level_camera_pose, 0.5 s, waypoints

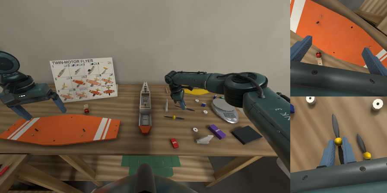R 243 433 453, 47 86 -18, -37 1 -93, 17. L -399 300 275, 1 100 1, -95 1 -31, 110. Base. Head 0 38. Camera 495, 0 62 79, 100 0 0
R561608363547586482463501407017 L400575319501600501405501469110 B500500500 E500500

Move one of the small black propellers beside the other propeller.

R564614366547586481462501407000
